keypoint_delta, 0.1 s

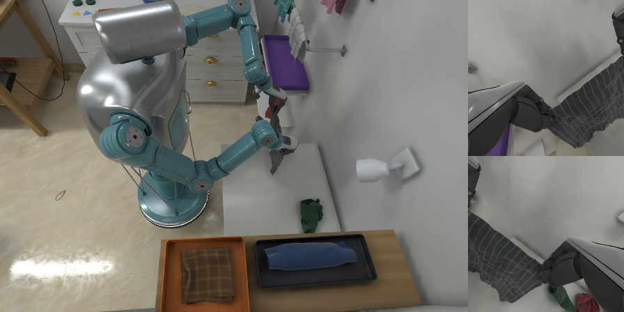R 266 828 522, 8 99 14, 99 -9 6, 0, tips 18 42 124, 19 52 126, 5 40 122. L 253 825 733, 10 99 -13, -99 9 -6, 0, tips 15 -38 125, 22 -48 125, 4 -45 125. Base. Camera 1079, 7 86 51, 100 -8 0

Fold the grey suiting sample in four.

R497510496503500501503500501t499516493i500484494m500501500 L497509496503500501503500501t503479492i497511496m501505497 B500500500
